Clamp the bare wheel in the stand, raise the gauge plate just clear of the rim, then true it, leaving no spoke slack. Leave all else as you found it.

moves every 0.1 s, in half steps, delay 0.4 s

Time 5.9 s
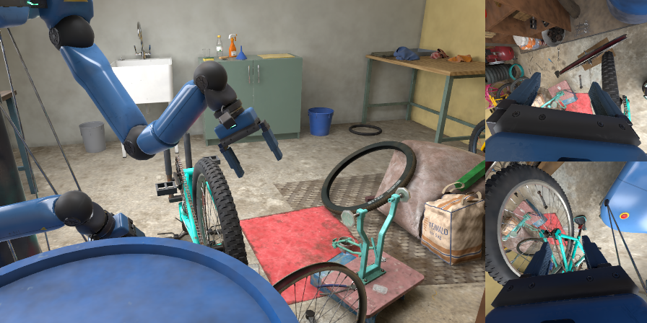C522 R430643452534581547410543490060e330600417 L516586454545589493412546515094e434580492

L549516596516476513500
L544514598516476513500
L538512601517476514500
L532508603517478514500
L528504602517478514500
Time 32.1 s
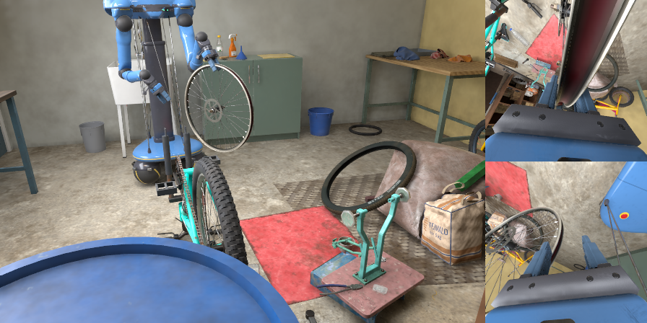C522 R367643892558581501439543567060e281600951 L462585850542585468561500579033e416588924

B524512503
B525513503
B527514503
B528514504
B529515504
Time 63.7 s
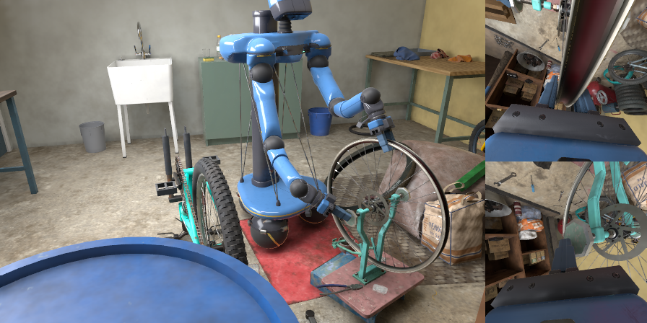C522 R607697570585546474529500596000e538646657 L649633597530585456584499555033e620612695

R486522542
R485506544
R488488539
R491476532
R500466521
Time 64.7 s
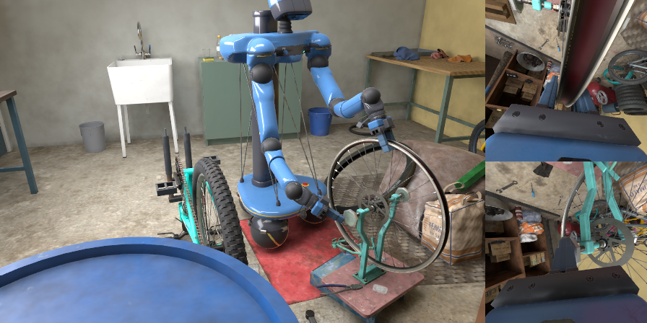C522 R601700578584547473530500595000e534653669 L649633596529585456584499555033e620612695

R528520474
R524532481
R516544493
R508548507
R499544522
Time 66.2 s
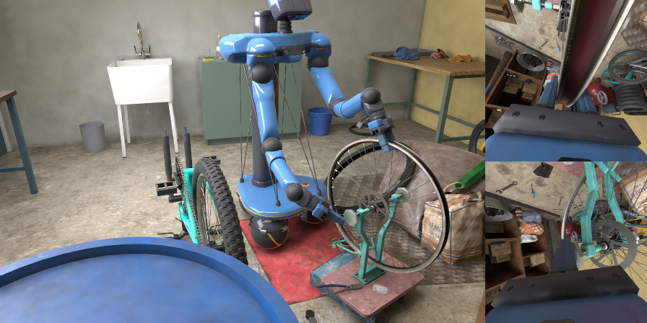C522 R602702578584548473530501595000e534653669 L649633596529585456584499555033e620612695

R529490468
R503492486
R473488508
R459482532
R461474549
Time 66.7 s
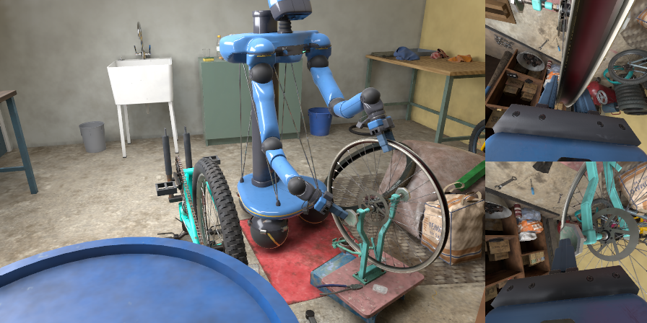C522 R605695574584547474529500596000e536649663 L649633597530585456584499555033e620612696

R464474556
R468476553
R482486533
R494496510
hold
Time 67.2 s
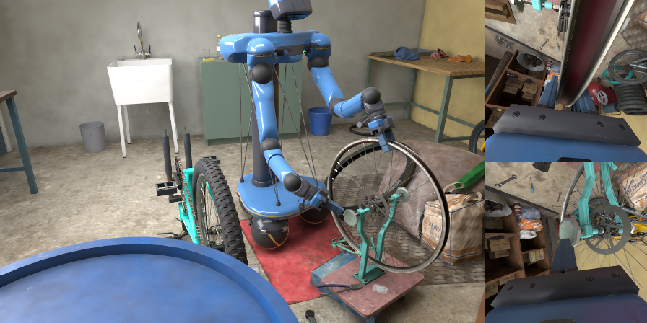C522 R597689580584547474529500596000e531655675 L649633597529585456584499555033e620612695

hold
L500502500499498502527
hold
hold
hold
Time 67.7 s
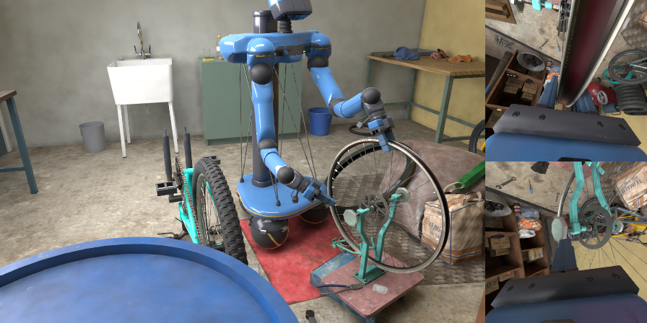C522 R593687586585547474529500596000e529657679 L649633597529585456584499555033e620612695

hold
hold
hold
hold
L496488507
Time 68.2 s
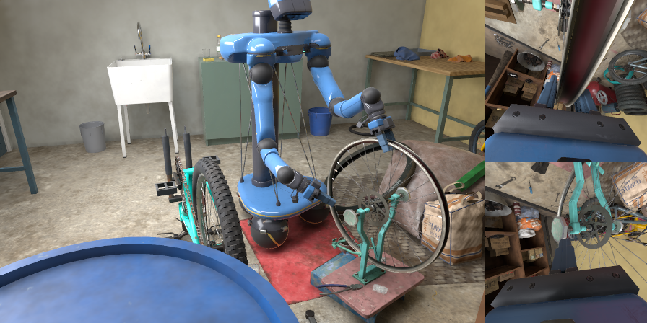C522 R593686586585547474529500596000e529657679 L649632597529585456583500555050e620612695

L486460522
L477438533
L473426540
R504478493503502495520 L503438536499500502496
R510434483511506485500 L556470522493500505500
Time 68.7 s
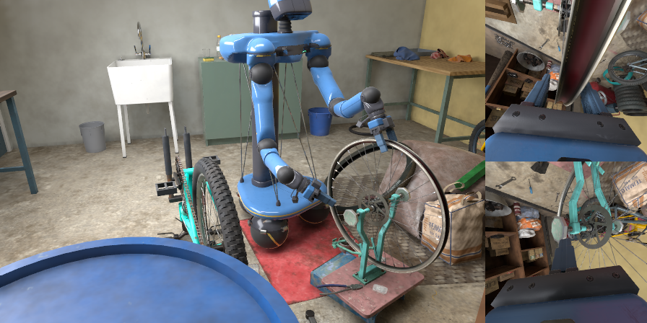C522 R593686586585547474529500596000e529657679 L648630598529585456583500555060e619613696

R513404477514508478500 L593502518490500510500
R513394480515506477500 L602520522490500513506
R511392485516506475500 L594532529490500513500
R509392491516504475500 L584544535493500512500
R506392497515500477500 L574554539495500513500
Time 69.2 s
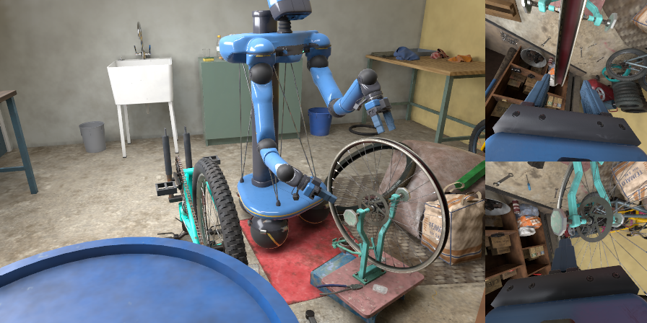C522 R595676584587541474532493595012e530656677 L652615607527584452583505555060e625615698

R505392503517498477500 L567564544494500515500
R505394507517498477500 L561570547496500516500
R504394514516496479500 L551574552497502517500
R500394521516494479500 L543576554497500517500
R499396527518492480500 L539578558497500517500
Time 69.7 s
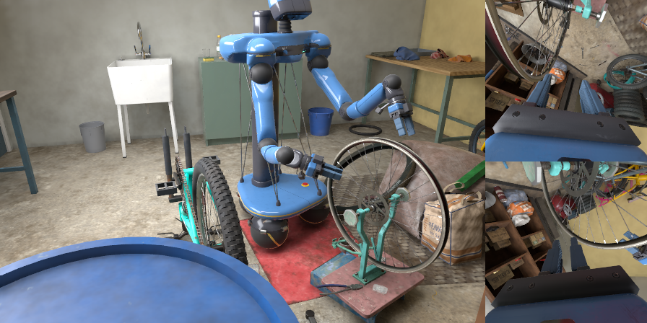C522 R597645581594525476531471591020e530653670 L675626617516583446582520554056e639624710

R498398533519490483500 L533576560495498518500
R496400539518488485500 L529578562494498519500
R495404545518486485500 L526576565496498520500
R494408552518486487500 L524574568496496520500
R491414557519484490500 L516556553496496516500
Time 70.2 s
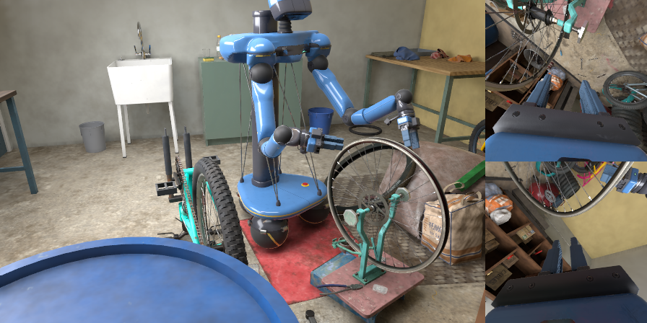C522 R597615587598510484519451585020e530650663 L688646633503582443577535553056e645636725

R489416565520482493500 L507528524
R488422571518482496500 L503508504
R487430577519482499500
R491450561515484502500
R496478528
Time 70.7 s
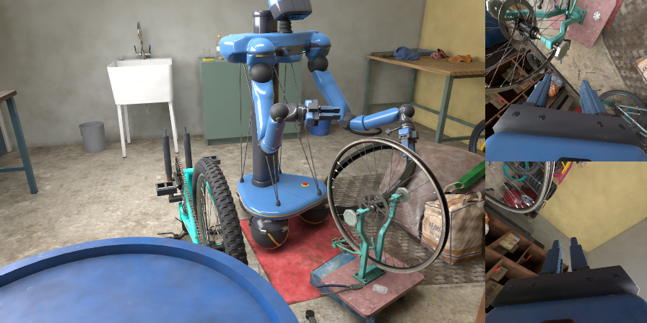C522 R594588602600501498502435576020e530646656 L693663649491578438569550553056e645643738

R501498503501498498500
R502504497
hold
hold
hold
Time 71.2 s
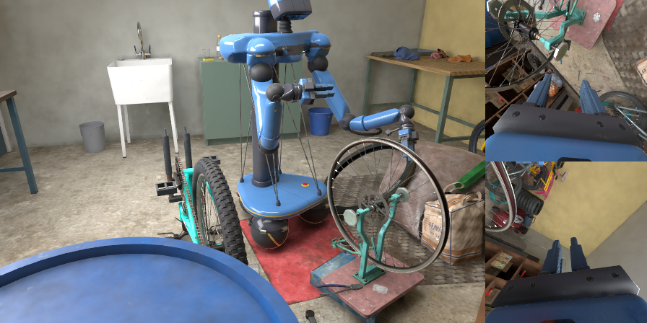C522 R591574617600500509494426567020e530643652 L693663649491578439569550553056e645643737

L501506498
R502504497
hold
hold
R503502499
hold
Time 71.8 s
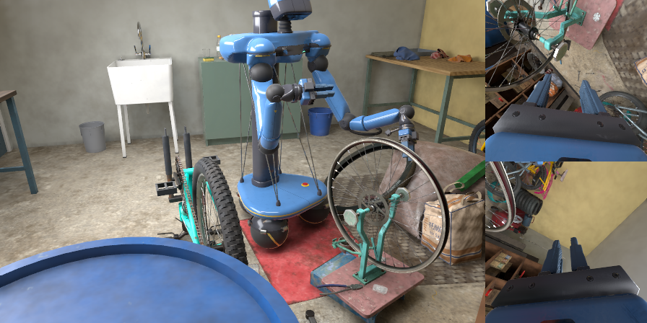C522 R592575616600500509493426567020e530643652 L693664649491578439569549553056e645643737

R501506498 L503508499
R501514498e498510499 L503514499e498514503
R501522498e499520497 L501522498e496524503
R501528498e497526496 L501528498e496532503
R501534498e498532499 L501536498e496536503
R501542498e497538501 L501542498e496542503
R501550498e498544503 L501550498e495546504
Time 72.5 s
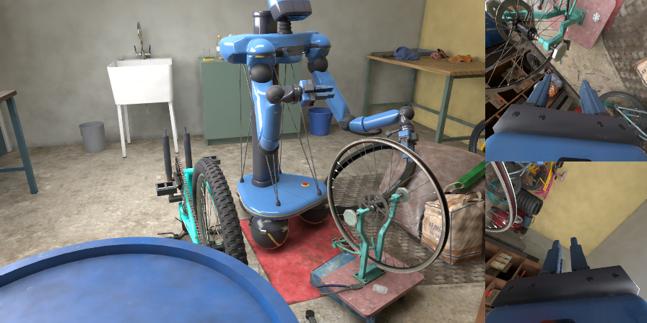C522 R592577616600500509493426567020e530646652 L693666649491578439569549553056e645646738

R502556497e498548508 L501556498e495548504
R504552497e497546505 L500552500e495546504
R503546499e499542502 L500546500e495544504
R500544500e497540501 L503544499e498544503
R500544500e498540499 L503544499e498544503
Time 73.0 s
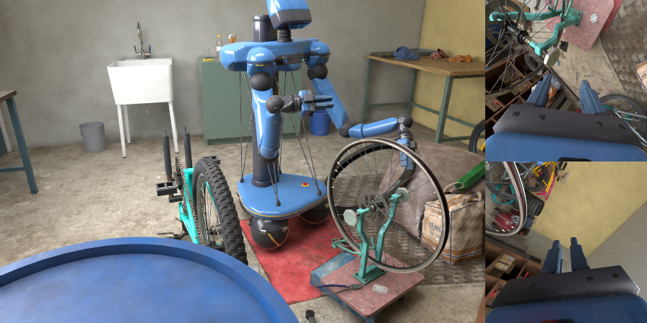C522 R592589616600500509493426567020e530657653 L693678649491578439569549553056e644657738

R501544498e498540499 L501544498e496544503
R501542498e499540497 L501542498e496544503
R501542498e499540497 L501544498e496544503
R501544498e498542499 L501546498e496544503
R501544498e498540499 L500544500e496544503
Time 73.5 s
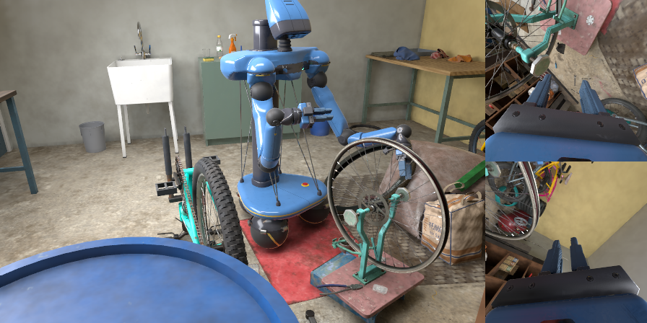C522 R592601616600500509493426567020e530669653 L693690649491578439569549553056e644668738

R501546498e497542501 L500544500e496544503
R501542498e498540499 L503544499e498544503
R503544499e498542499 L501546498e498544503
R503546499e499542502 L501546498e496544503
R501544498e497540501 L501544498e496544503
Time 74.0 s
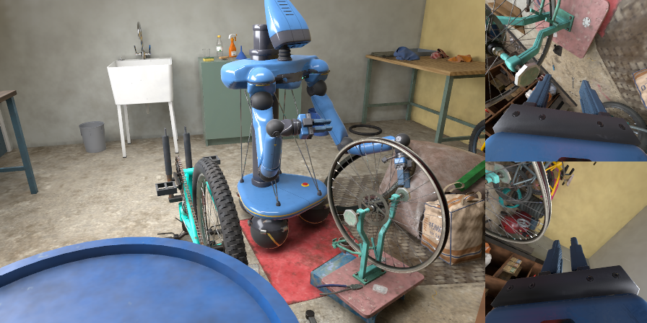C522 R592613616600500509493426567020e530681653 L693702649491578439569549553056e644680738

R501542498e499538497 L500542500e498542503
R501544498e498540499 L500542500e498542503
R501544498e497540501 L503546499e498542503
R501542498e498540499 L503544499e499542502
R501542498e499540497 L501540498e499542502
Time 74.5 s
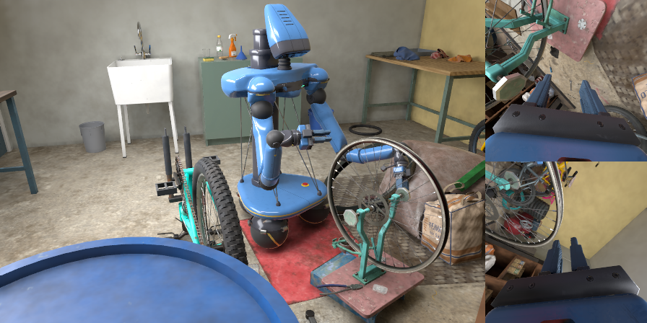C522 R592624616600500509493426567020e530692653 L693713649491578439569549553056e644692738

R500544500e498542499 L501544498e496544503
R500546500e497542501 L500548500e496544503
R503544499e498540499 L500544500e496544503
R503544499e498540499 L501542498e499542502
R501544498e498540499 L501544498e499542502
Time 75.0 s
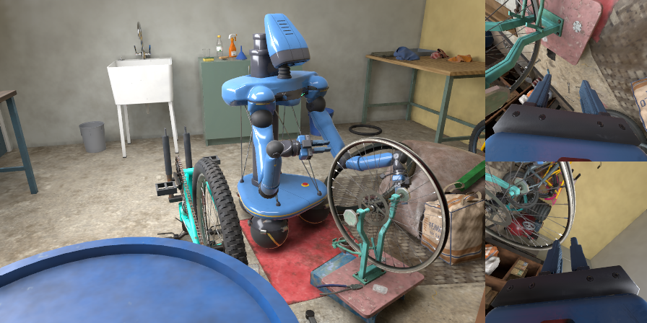C522 R592636616600500509493426567020e530704653 L693725649491578439569549553056e644703738

R501544498e498540499 L500546500e496544503
R501542498e498540499 L500544500e498544503
R501538498e498538495 L501540498e499542502
R500532500e499534490 L501532498e500540500
R500526500e499526493 L500524500e500532500
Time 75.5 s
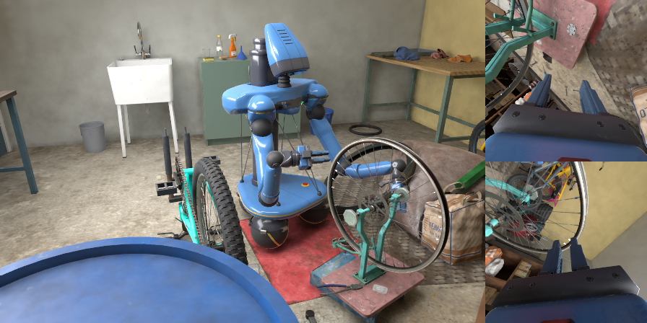C522 R592647616600500509493426567020e530715653 L693736649491578439569549553056e644715738

R501516498e499516497 L502516501e499518502
R501508498 L503508499
L501506498
hold
hold
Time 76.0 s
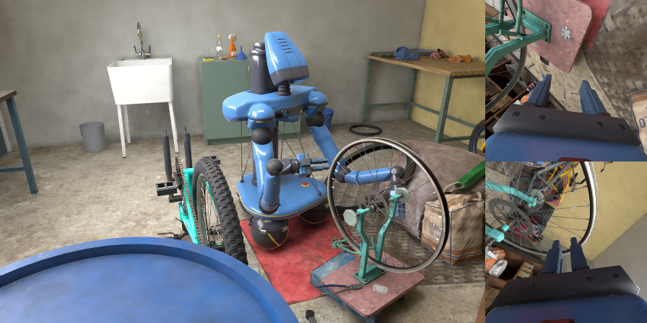C522 R592654616600499509493426567020e530723652 L693743649491578439569549553056e645724738

hold
L494522483500512491500
L484540466502524485500
L479546463503528483500
L478546465502528480500
L477546467502528480500
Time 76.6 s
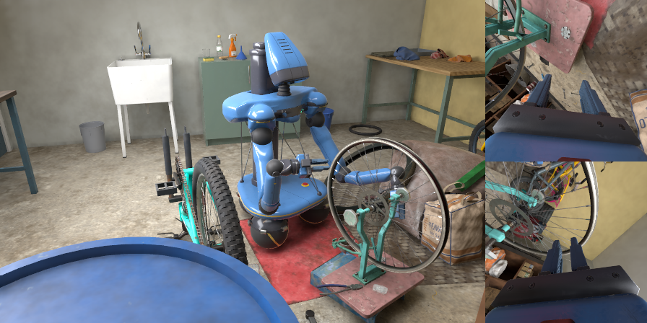C522 R592655616600500509493426567020e530723652 L693744649491579439570549552056e644723737

L475546468503528483500
L474546469503530483500
L473546474501530482500
L472544476501528482500
L471544477503528483500
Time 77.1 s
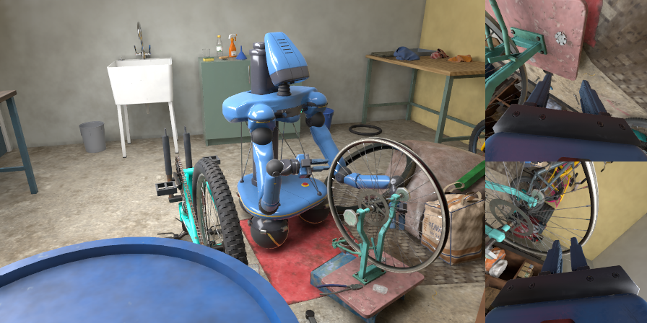C522 R592655616600500509493426567020e530723652 L687756639489582443589534531056e643721731

L469544478503528483500
L470544481503530483500
L469542482503530483500
L469542482502530485500
L468542487502530485500
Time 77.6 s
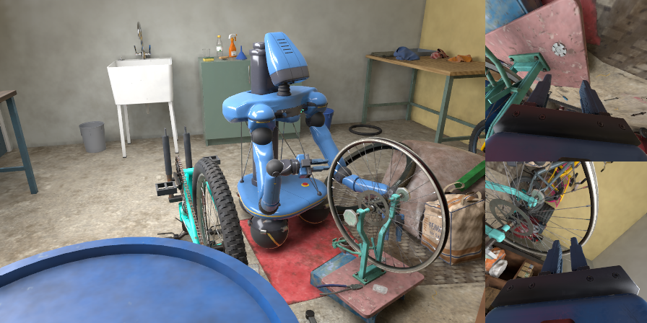C522 R592655616600500509493426567020e530723652 L679768631487585448598518505056e640719726

L469538490502526485500
L482524492500516491500
L495510497
hold
hold
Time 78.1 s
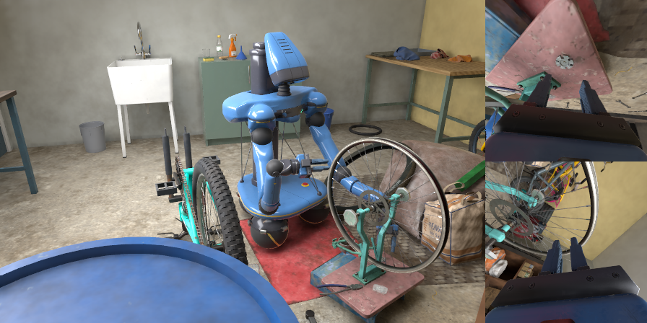C522 R592655616600500509493426567020e530723652 L670779627487588454597502476056e638716721

L503524499500500500496
L503544499
L502542501
L502530501500500500506
L501518498
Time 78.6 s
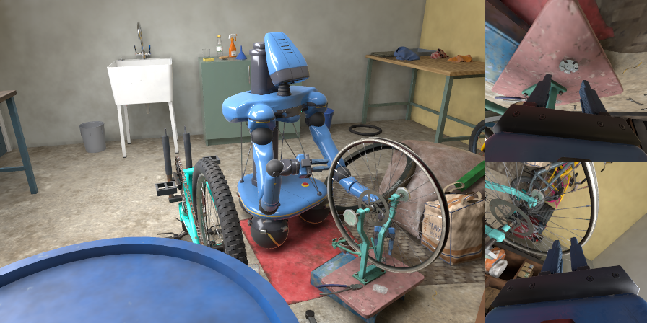C522 R592655616600500509493426567020e530723652 L669782626487588455596500472056e638716721

L501510498
hold
L500508500
L500508500500500500473
hold
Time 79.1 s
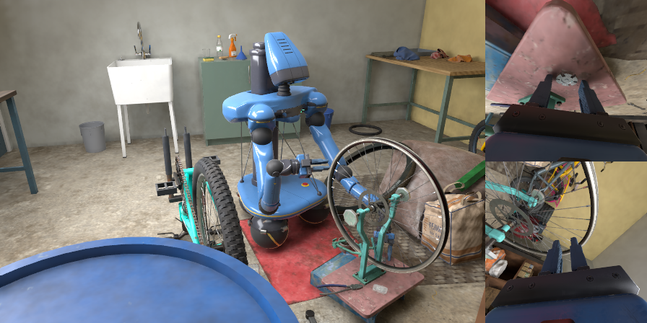C522 R592655616600500509493426567020e530723652 L669789627487588454596500471052e639713719

hold
hold
hold
hold
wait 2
L501496498
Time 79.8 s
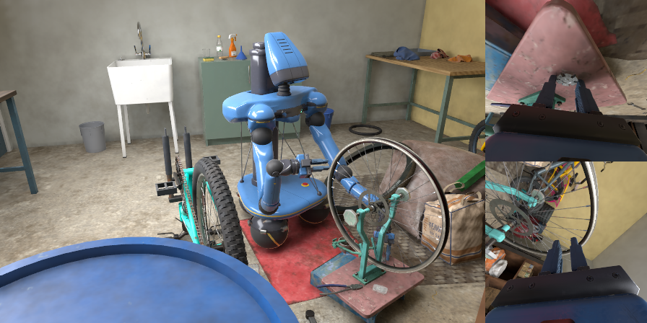C522 R592655616600499509493426567020e530724652 L669789627486588454596500471039e639713719

L501482498
L501464498
L500458500
L500474500
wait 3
R509486509509494491500 L530468487493488501500
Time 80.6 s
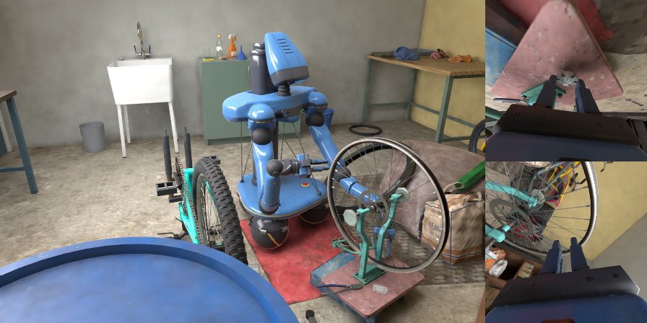C522 R592655616600500509493426567020e530723652 L669781627487588454596500472039e638716721

R517468519521488482500 L557434477484478500500
R520462522525486480500 L565418477480476498500
R515464522522486480500 L564418480479476500500
R512466520522484480500 L558414482478476502500
R512466520524484481500 L556412485478476502500
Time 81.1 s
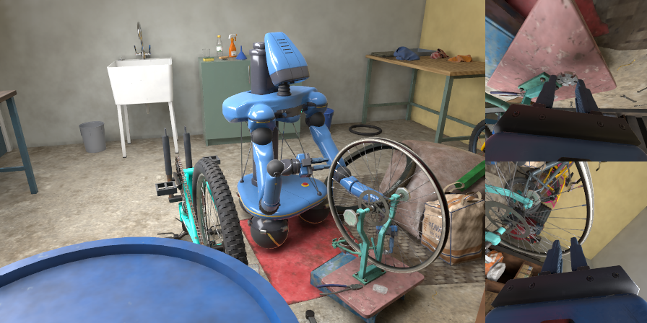C522 R593651618599492514485422561020e531724652 L675773624491585448598498480039e639716722

R509466517526484482500 L551410490478478502500
R507466516526484482500 L548406492478478502500
R504468514526484482500 L540404495476478503500
R502470513525482484500 L535400499475480504500
R501472510525482484500 L529400502474482506500
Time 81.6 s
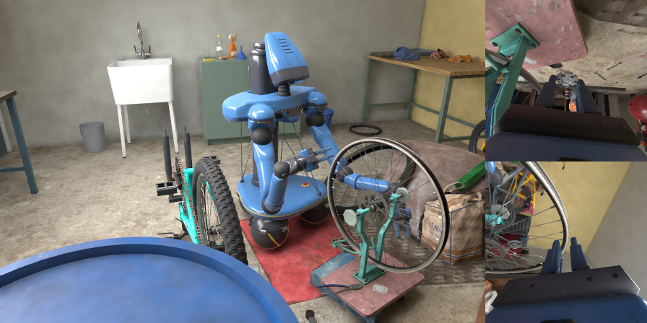C522 R597640624593471524463415538020e534724654 L692747620504573432600497503039e643716724

R501472507527484485500 L521396503474482506500
R500472504526482487500 L512398507473484508500
R500474504526482487500 L504396509472486509500
R498476503526482487500 L494398510472488509500
R497476501526482487500 L484398512471490511500
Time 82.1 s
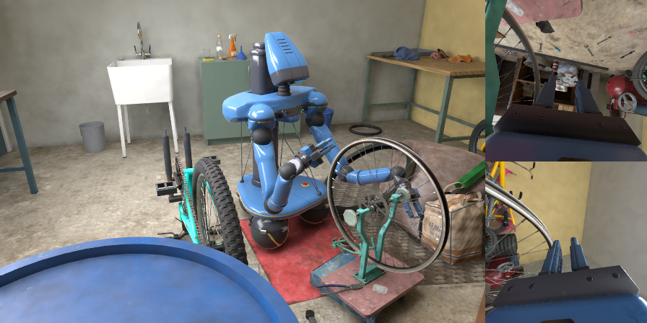C522 R597631628583451528447416508020e537725656 L700718621516555418597504522039e645716726

R497478498526480487500 L472400514470492513500
R497480498525480489500 L460406514470494513500
R496482495526480490500 L450410516470498513500
R497484494526480490500 L443414516471502516500
R499486490526480490500 L435422519474504518500
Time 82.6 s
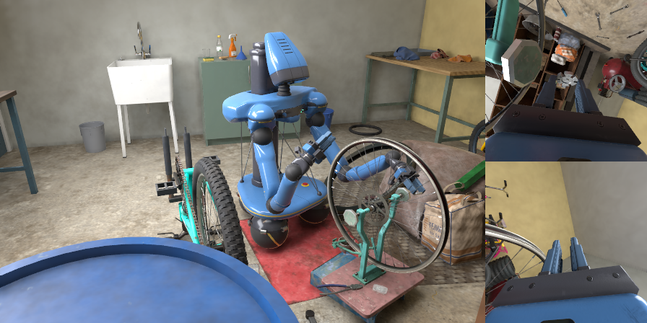C522 R596623629570435528438424478020e540726658 L697689624522533408593521530039e644718728

R497486489526480490500 L426430518474506518500
R497486489525480491500 L420436520476508519500
R498490487523482492500 L415442521479512518500
R500496491515488494500 L412448522479514518500
L415456521480514519500
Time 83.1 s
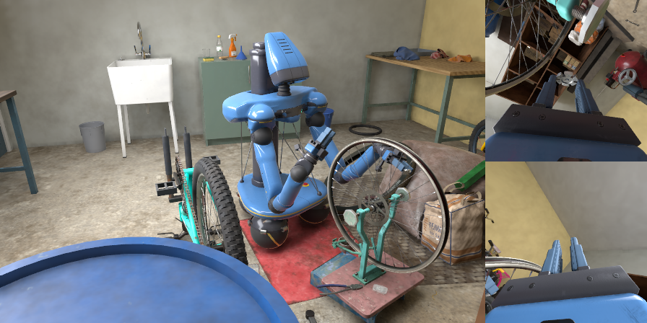C522 R595618627558422522439440448020e543727660 L680665629518510402588542520039e640721729

L447476514489510512500
hold
hold
hold
hold
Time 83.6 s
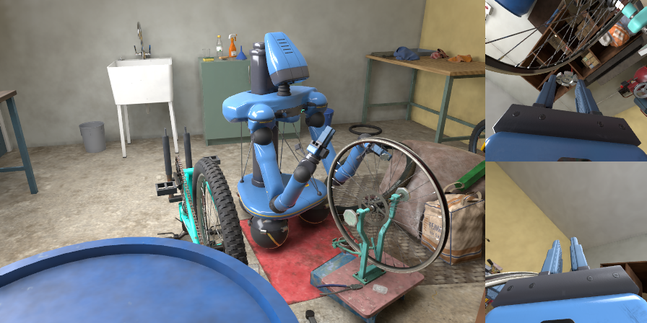C522 R595616625553417518442449436020e544727661 L658652635507495400582558503039e633724729

hold
B497501499
B488505497
B476511494
B465517492
B456521490
B450524488
